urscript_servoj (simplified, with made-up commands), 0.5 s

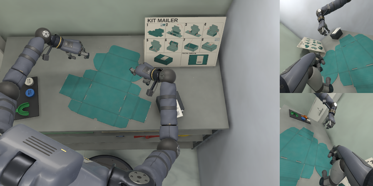R joints 33 16 -21 76 64 -74 -54, 593 -98 164, 7 18 -98, 35 92 19, 28, tips 16 17 107, 16 77 107, 6 43 74, -10 40 66, -21 39 60. L joints 49 31 -37 53 94 -76 -79, 621 226 164, 4 -19 -98, -20 96 -19, 28, tips 16 -17 107, 16 -77 108, 6 -44 74, -10 -40 66, -21 -39 60. Torso joints 888. Base. Camera 80 -228 1314, 35 9 -93, 26 -96 1
right: servoj([0.5826, 0.2836, -0.3678, 1.3331, 1.1110, -1.2881, -0.9481])
right: rq_move(180)
right: set_thumb([0.016, 0.017, 0.107])
right: set_index([0.016, 0.077, 0.107])
right: set_middle([0.006, 0.043, 0.074])
right: set_ring([-0.010, 0.040, 0.066])
right: set_little([-0.021, 0.039, 0.060])
left: servoj([0.8511, 0.5386, -0.6540, 0.9199, 1.6330, -1.3233, -1.3871])
left: rq_move(180)
left: set_thumb([0.016, -0.017, 0.107])
left: set_index([0.016, -0.077, 0.108])
left: set_middle([0.006, -0.044, 0.074])
left: set_ring([-0.010, -0.040, 0.066])
left: set_little([-0.021, -0.039, 0.060])
set_torso([0.888])
set_base([0.000, 0.000, 0.0000])

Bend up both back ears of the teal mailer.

right: servoj([0.5892, 0.2879, -0.3710, 1.3415, 1.1141, -1.2936, -0.9359])
right: set_index([0.016, 0.077, 0.108])
right: set_ring([-0.010, 0.040, 0.065])
left: servoj([0.8523, 0.5448, -0.6548, 0.9346, 1.6346, -1.3252, -1.3748])
left: rq_move(181)
left: set_index([0.016, -0.077, 0.107])
set_torso([0.836])
set_base([0.000, 0.000, -0.0005])
